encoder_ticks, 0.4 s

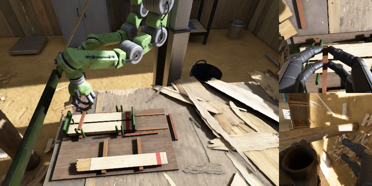R joints -30 -17 45 73 133 58 20, 611 -14 818, 87 4 -50, -50 -2 -87, 73, tips 18 -46 147, 18 42 146, -18 42 146, -18 -45 146. L joints 25 3 62 47 119 149 75, 495 392 833, -1 0 -100, -95 32 1, 7, tips 18 11 146, 18 -12 146, -18 -12 146, -18 11 146. Torso joints 614. Base. Camera 413 994 1438, -21 -69 -69, -95 30 0
1712,1860,2564,2882,3563,2712,2275,73,18,-46,147,18,42,146,-18,42,146,-18,-45,146,2337,2087,2750,2579,3402,3742,2903,7,18,11,146,18,-12,146,-18,-12,146,-18,11,146,614,0,0,2048

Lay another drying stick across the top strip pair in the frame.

1712,1860,2558,2880,3561,2705,2283,72,18,-45,147,18,43,146,-18,43,146,-18,-43,146,2311,2132,2676,2607,3423,3721,3012,0,18,4,143,18,-2,142,-18,-3,142,-18,2,142,614,0,0,2048
